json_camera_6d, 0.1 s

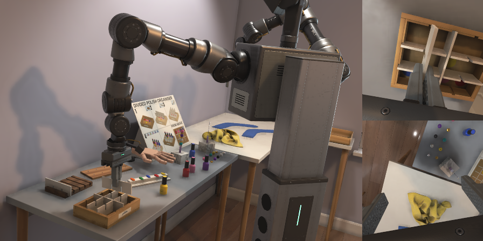R 294 -177 1953, -11 97 22, -99 -8 -12, 110. L -224 217 1325, -5 98 19, -46 15 -87, 3. Base. Camera 628, 10 -97 -23
{"right": {"position": [0.294, -0.177, 1.953], "rotation": [0.103, 0.233, -0.967, -0.989, -0.079, -0.124], "gripper": 0.110}, "left": {"position": [-0.224, 0.217, 1.325], "rotation": [0.886, 0.128, -0.445, -0.461, 0.150, -0.875], "gripper": 0.003}, "base": [0.000, 0.000, 0.000]}

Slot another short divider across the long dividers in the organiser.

{"right": {"position": [0.294, -0.177, 1.953], "rotation": [0.103, 0.233, -0.967, -0.989, -0.079, -0.124], "gripper": 0.110}, "left": {"position": [-0.225, 0.219, 1.325], "rotation": [0.886, 0.128, -0.446, -0.461, 0.150, -0.875], "gripper": 0.000}, "base": [0.000, 0.000, 0.000]}
